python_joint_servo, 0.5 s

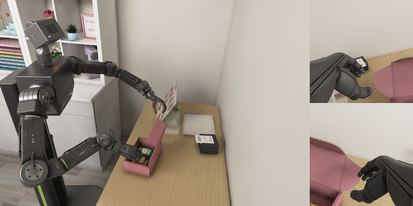R joints 9 54 -33 124 7 -54 91, 499 -217 210, 36 39 -85, 89 -40 19, 32, tips 13 17 105, 17 62 105, 3 61 105, -10 62 102, -23 63 92. L joints 66 45 -81 85 66 -24 49, 636 131 245, 10 -55 -83, -98 9 -17, 31, tips 13 -17 105, 17 -61 105, 3 -62 105, -11 -62 102, -23 -64 92. Torso joints 862. Base. Camera 542 -1030 979, 5 87 -50, 100 -4 3
right.servo_j([0.162, 0.950, -0.585, 2.159, 0.120, -0.946, 1.588])
right.gripper.move(0.032)
right.move_thumb(0.013, 0.017, 0.105)
right.move_index(0.017, 0.062, 0.105)
right.move_middle(0.003, 0.061, 0.105)
right.move_ring(-0.010, 0.062, 0.102)
right.move_little(-0.023, 0.063, 0.092)
left.servo_j([1.149, 0.790, -1.421, 1.486, 1.151, -0.423, 0.853])
left.gripper.move(0.031)
left.move_thumb(0.013, -0.017, 0.105)
left.move_index(0.017, -0.061, 0.105)
left.move_middle(0.003, -0.062, 0.105)
left.move_ring(-0.011, -0.062, 0.102)
left.move_little(-0.023, -0.064, 0.092)
torso.move(0.862)
base.move(0.000, 0.000, 0.000)

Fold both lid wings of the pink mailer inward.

right.servo_j([0.430, 0.939, -0.599, 1.852, 0.636, -0.828, 1.390])
right.move_middle(0.003, 0.061, 0.106)
right.move_little(-0.023, 0.064, 0.092)
left.servo_j([1.185, 0.581, -1.396, 1.091, 1.719, -0.549, 0.370])
left.gripper.move(0.032)
left.move_middle(0.003, -0.061, 0.105)
